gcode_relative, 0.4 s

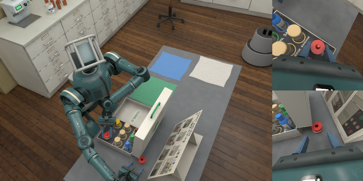R 590 -295 38, -5 84 -54, 100 5 -1, 62. L 316 -230 65, 30 -57 -77, -89 -45 -1, 43. Base. Camera 991 -715 1343, -42 52 -74, 82 56 -8

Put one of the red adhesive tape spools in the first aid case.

T2 G91 G1 X-0.1 Y-0.1 Z-10.6 A0.0 B0.0 C0.0 S38.6
